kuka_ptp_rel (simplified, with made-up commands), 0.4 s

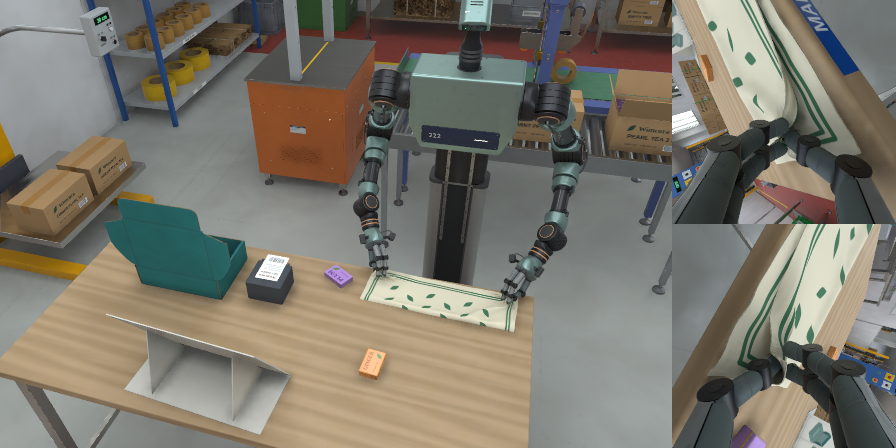R joints -45 12 112 64 -23 -81, 315 -195 29, 72 38 -58, 37 48 79, 0, tips 0 -9 147, 12 7 148, -12 7 147. L joints -42 19 109 71 -25 -83, 330 216 29, 69 -43 -58, -33 51 -79, 0, tips 0 9 146, 12 -4 147, -12 -3 148. Torso joints 811. Base. Camera 1631 103 1297, -74 -25 -62, -29 96 -4

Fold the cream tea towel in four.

R: GRIP(31.7)
R: SET_thumb({thumb_x 0.0, thumb_y -27.5, thumb_z 5.0})
R: SET_index({index_x 0.0, index_y 25.6, index_z 3.8})
R: SET_middle({middle_x 0.0, middle_y 24.9, middle_z 3.2})
L: GRIP(31.9)
L: SET_thumb({thumb_x 0.0, thumb_y 26.5, thumb_z 4.1})
L: SET_index({index_x 0.0, index_y -28.1, index_z 3.7})
L: SET_middle({middle_x 0.0, middle_y -29.3, middle_z 3.5})
